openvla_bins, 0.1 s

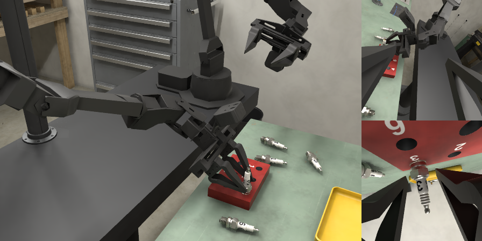R 130 122 733, 71 70 -4, 46 -43 78, 38. L 179 -144 832, -63 58 -52, -78 -50 38, 66. Camera 514, 0 -87 -49

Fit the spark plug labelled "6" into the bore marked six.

124 121 126 129 126 129 157 128 128 128 128 128 128 255
